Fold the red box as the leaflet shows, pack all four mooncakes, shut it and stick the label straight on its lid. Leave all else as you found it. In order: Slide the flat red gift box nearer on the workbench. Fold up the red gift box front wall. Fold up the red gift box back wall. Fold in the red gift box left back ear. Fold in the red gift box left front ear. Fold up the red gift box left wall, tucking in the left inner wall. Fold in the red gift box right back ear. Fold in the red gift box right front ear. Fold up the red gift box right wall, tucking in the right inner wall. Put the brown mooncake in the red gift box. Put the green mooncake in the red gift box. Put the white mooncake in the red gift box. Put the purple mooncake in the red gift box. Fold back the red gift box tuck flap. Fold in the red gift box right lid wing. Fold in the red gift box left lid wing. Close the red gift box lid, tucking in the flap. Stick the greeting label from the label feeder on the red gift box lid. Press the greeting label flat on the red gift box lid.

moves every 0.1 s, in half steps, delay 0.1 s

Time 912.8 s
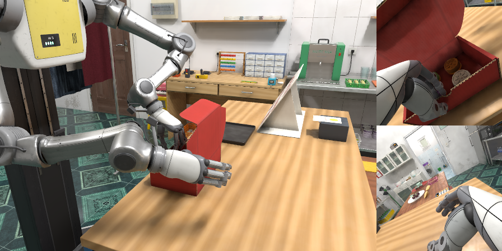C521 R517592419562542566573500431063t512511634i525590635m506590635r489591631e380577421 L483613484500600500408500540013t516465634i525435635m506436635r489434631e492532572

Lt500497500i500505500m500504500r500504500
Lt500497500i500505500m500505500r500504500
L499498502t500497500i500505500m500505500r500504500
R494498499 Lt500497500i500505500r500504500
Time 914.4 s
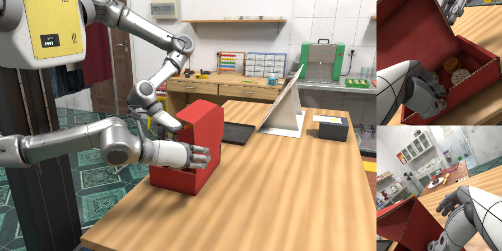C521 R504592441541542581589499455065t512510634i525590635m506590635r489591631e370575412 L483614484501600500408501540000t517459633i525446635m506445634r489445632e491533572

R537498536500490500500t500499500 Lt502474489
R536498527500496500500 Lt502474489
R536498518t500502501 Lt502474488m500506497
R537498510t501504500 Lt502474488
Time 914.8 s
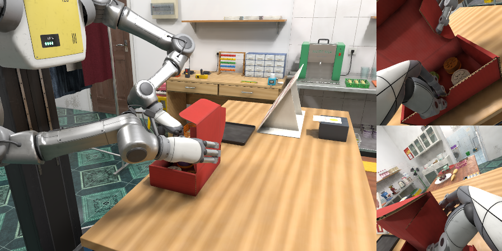C521 R511592448535542584592500461068t511506634i525590635m506590635r489591631e380572409 L483614484501600500408501540000t517459634i525446635m506445634r489445632e491533572

R533498504t501505500 Lt502474489
R530498500t501505500 Lt502474489r500505497
R526498496t501504500 Lt502474489
R519498495t501504500 Lt502474489
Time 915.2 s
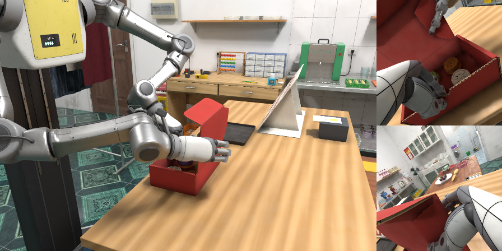C521 R518592449535542584592500461065t512509634i525590635m506590635r489591631e388570411 L483614484501600500408501540000t517459633i525446635m506445634r488445631e491533572

R496498500t501504500 Lt502474488
R470498504t501504501 Lt501474488
R450498500t501504501 Lt501474489
R440500491 L497504501t501480492i498508496m500505498r500503498
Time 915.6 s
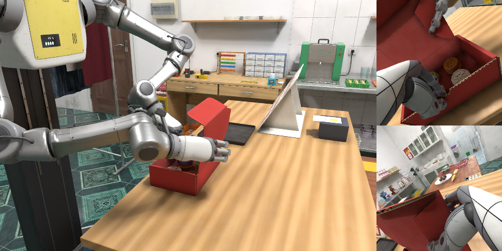C521 R516592449535542583592500461063t512512634i525590635m506590635r489591631e387570411 L483614484501600500408501540000t517459633i525446635m506445634r488445631e491533572

R441500476 L497500501t500493498i499503499m500502499r500501499
R445498461t500501500 L497494501t500501500i499500500m500500499r501500500
R453498438 L497494501i500499500m500499500r500499500
R455496423497500501500t500501499i500498500m500498500r500498500 L497492501t500501500
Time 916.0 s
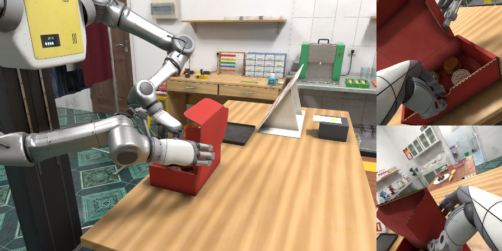C521 R504592442536543583592500460061t512514634i525590635m506590635r489591631e375571407 L483614485501600500408500540001t517461634i525444635m506444635r489444631e491533572

R436490426486500507500t501504499i500495500m500495500r500495500 L497482501i500499500m500499500
R413486444473498512500t501507500i500492500m500492500r500492500 L497470501t500502500i500498500m500497500r500497500
R399482466466498513500t501509500i500490500m500490500r500490500 L498448504t499506500i500491500m500491500r500492500e514468502
R397484490465498515500t502510500i500489500m500489500r500489500 L506430511497500501500t498510500i500488500m500488500r500491500e520454515
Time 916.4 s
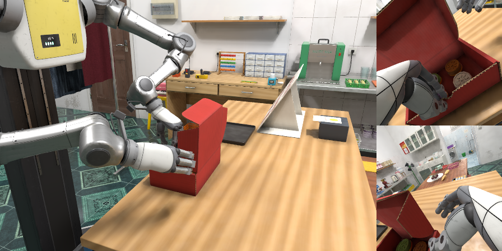C521 R489591427533555576592500460049t513519634i525584635m506584635r489585631e363566396 L483609484501600500408500540004t516462634i525442635m506441635r488441631e492532572

R409488528465498515500t502509500i500489500m500489500r500489500 L533434545486496502500t498511500i500486500m500487500r500491500e512448573
R429494563465498515500t500501500i500498500m500499500r500494500 L560450577473492506500t498511500i500487500m500488500r501490500e493448630
R456498590465498515500t501510498i499494499m500497499r500495500 L580462592467490510500t498511500i500488501m500488501r501489500e476444653
R481504603464500517500t500499500i500497500m500498500r500498500 L588466589466492509500t498511500i500489501m500489501r500488500e463444643
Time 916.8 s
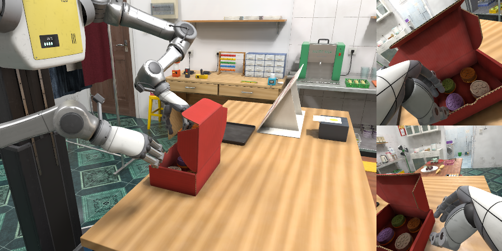C521 R472590433526576560592500461032t515527634i525574635m506575635r489573631e349567397 L491596494498599487407503536034t514475634i525425635m506425635r489429631e494522587

R499510602464500517500t500502500m500496500 L591470577466492509500t498511500i500489500m500489500r500487500e457452623
R507512597465498515500t500502500i500498500m500499500 L591472566466490509500t498510500i500490500m500490500r500486500e456460601
R514516593465498515500t501515497i499492498m500497499 L594476554466490507500t499506500
R520518589465500515500t500500501i500501500m500499500 L598478545464490506500t500502500
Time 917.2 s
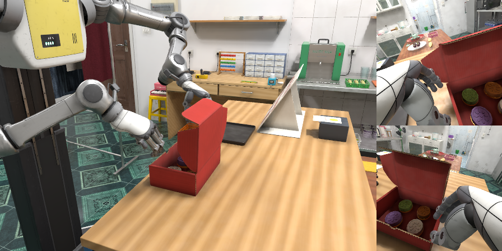C521 R471593453516591538592500460023t515531633i525570635m506572635r489572631e359575410 L511590508493593464404505529061t512489634i525411636m506411635r489412631e486511613

R523522587465500515500t499501500i500499500m500499500 L598484536464490506500
R525526581464498517500t499493502i501505501m500500501e600504561 L596488529466490507500
R527530573464498517500e596496560 L596494516466490507500
R527530562466498513500e585492559 L591498501464490506500
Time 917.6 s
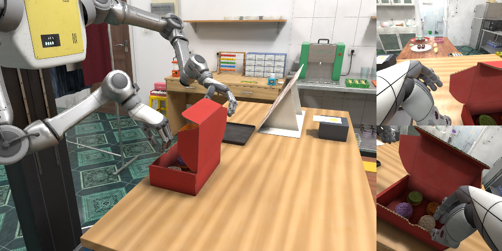C521 R476599470505599513592500460021t516533634i525569635m506570635r489572631e379579424 L531586514491581442403505522063t512489634i525410636m506410635r489409631e479512623

R516518538479500508500e551494538 L584504482464490508500
L573510469466488509500
L552516451466488507500
L529522439464488506500
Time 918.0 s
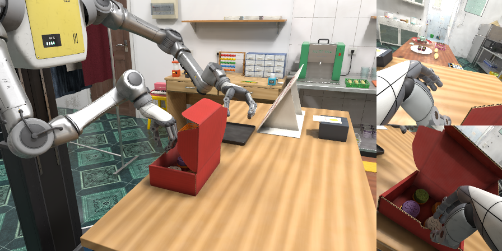C521 R479602476500600500592500460024t515531634i525571635m506570635r489572631e390578432 L549587509491563423401503514063t512489634i525410636m506410635r489409631e476528618

R496500498 L507528433464488506500
L493530440469488506500
L490520463481492505500
hold
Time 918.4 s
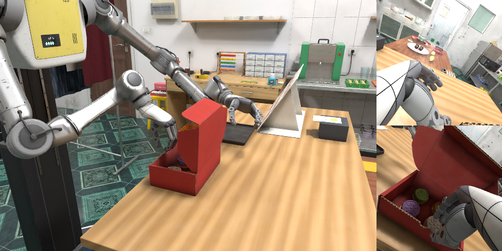C521 R479603476500600500592500460024t515531634i525571635m506570635r489572631e390578432 L551591496493544410400500507063t512489634i525410636m506410635r489409631e469551604

L495502496498498499500
hold
hold
hold
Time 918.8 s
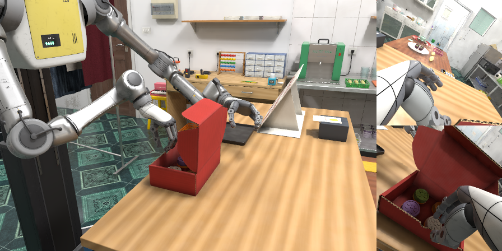C521 R479603476500600500592500460024t515531634i525571635m506570635r489572631e390578432 L551592495495542410400501506063t512489634i525410636m506410635r489409631e466555602

hold
R497498497 L496496498
L495496498
hold
R496498498
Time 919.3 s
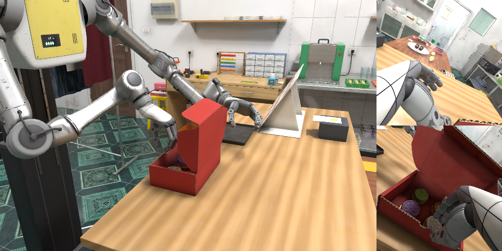C521 R479603475500600500592500460024t515531634i525571635m506570635r489572631e390578432 L551592495495542410400501506063t512489634i525410636m506410635r489409631e466555602

hold
hold
R496526500t501504500i500497500m500496500r500497500
R495550502t501506500i500495500m500495500r500495500
R496552500m500495500r500495500
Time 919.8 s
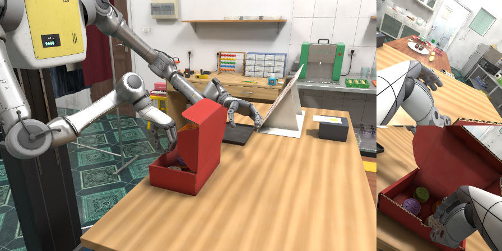C521 R479606476499600500592501460020t516533634i525570635m506568636r489570631e389578432 L550592495495542410400500506063t512489634i525410636m506410635r489409631e466555602

R496538500t501505500i500495500m500495500r500495500
R496520500t501504500i500495500m500495500r500495500
R496506498t501504500i500495500m500495500r500495500
Rt501504500i500495500m500494500r500495500
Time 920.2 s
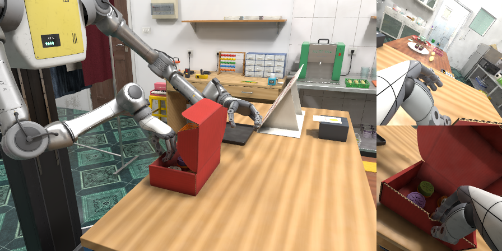C521 R478613476500600500592500460007t517539634i525563636m506562636r489563631e386579432 L550592495495542410400500506063t512489634i525410636m506410635r489409631e466555602

Rt501504500i500495500m500494500r500495500 L495498502
Rt501504500i500494500m500499499r500495500 L483500519502502505500
Rt500501500i499497500m500498499r500495500 L467500536503504508500
R497504501t501511496i498495498m500495498r500498499 L449498537502506505500
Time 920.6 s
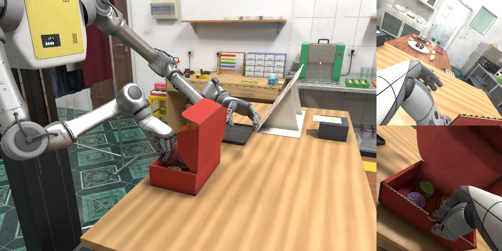C521 R479613476500600500592500461000t517542635i526558636m507559636r489558632e386579432 L548592498493543410400498507063t512489634i525410636m506410635r489409631e466554604

R496508500t502521491i497490495m499492497r500496498 L436498522501508503500
R496508500t503529486i497486493m499491496r500495498 L435496500500514500500
Rt503527487r500496498 L437496479500518500500
R499506497500500500500t503527488 L445498465499522502500
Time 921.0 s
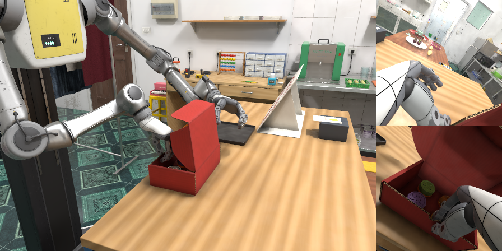C521 R478614476500600500592500461000t517543634i524557635m506557635r489557631e386579432 L536592501486544411401497514062t512487634i525410636m506410635r489409631e462551613

Rt503527488 L454498456497524501500
Rt503527487r500498499 L463496449498524499500t499505500
Rt503528487 L469496442500524500500t499506500
Rt502528487 L480496441500522500500t499507500
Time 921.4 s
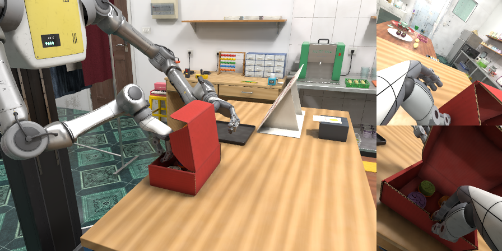C521 R479614476500600500592500461000t517543634i523557635m506557635r489557631e386579432 L527592492471543414405497531061t512487634i525410636m506410635r489409631e466548611

Rt502527488 L489498445500518500500
Rt502527488 L498498449500510500500e529498454
Rt502527488 L505498454e519506456
Rt502527488 L511500459t500498500e516506459
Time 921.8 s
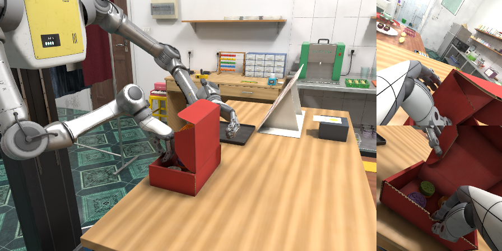C521 R479614476500600500592500461000t517543634i523557635m506557635r489557631e386579432 L525592481461542418409496541067t511493634i525410636m506410635r489409631e474546603

Rt502527488 L517498466e517502462
Rt502527488 L519500471t501496500e518500464
Rt502527488 L519500476t501495500e515500467
Rt501527487 L520500480e513500471
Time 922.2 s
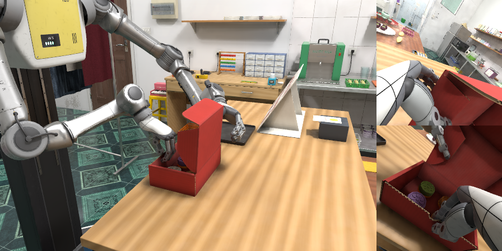C521 R479614476500600500592500461000t517543634i523557635m506557635r489557631e386579432 L529592475461542418409496541067t512492634i525410636m506410635r489409631e477546595

Rt501527487 L516498488t501495500e510498478
Rt501527487 L495498502
Rt501527488 L475496517t501495500
Rt501527488 L465496535
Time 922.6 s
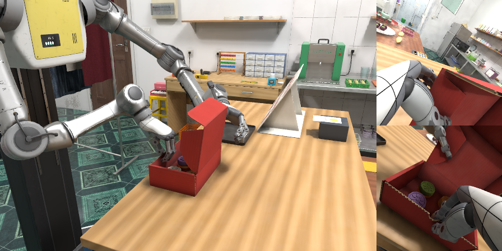C521 R479614476500600500592500461000t517543634i523557635m506557635r489557631e386579432 L530592474461542418409496541063t512489634i525410636m506410635r489409631e479546592

R496504500t500521492i499490496m500494497r500498499 L466496548500500500500
R496500500t500507498i500497499m500498499r500499500 L477498558
R496494498t500499500i499500500m499500500r500501500 L493496567
R496494498i499500500m499500500 L513498575t500499501
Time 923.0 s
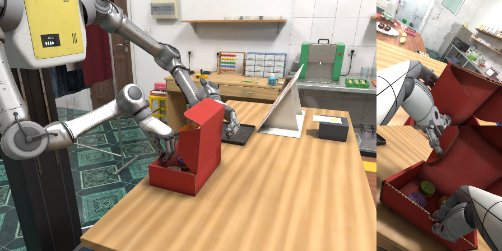C521 R479614476500600500592500461000t517543634i524558635m506558636r489557631e386579432 L525592484462543418409497541061t512487634i525410636m506410635r489409631e474546603

R496492498t500499500i500500499m500501500 L526498579500504500500t500498501i500501500m500502500r500502500e494480533
R496482498t500500499i500501499r500501500 L517492566507512494500t501495500i500504500m500505500r500505500
R498470499t500498499i500503499m501503499r500503500e514494493 L497488551515522487500t501496500m500505500
R496448498t499493499i500508500m500508499r500508500e520490494 L487484545516528483500i500505500m500505500r500505500
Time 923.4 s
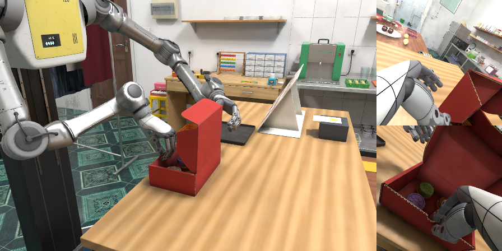C521 R479611476500600500592500461002t517541634i523559635m506559636r489559631e386579432 L528591500459546422411498546055t513484634i525412636m506413635r489412631e473540612

R495426496t498490500i501510501m500511500r500509500e528490497 L485484544516530483500t500498500i500502500m500501500
R500404496t498489501i501511501m500512500r500512500e538486504 L485484544518530484500t501490498i499505499m500503499
R505388498t498489501i501511501m500511501r500511500e553480508 L485486544519530482500t500499500i500502500m500501500
R511384500m500508500r500510500e564474513 L484486546519530482500t500502500
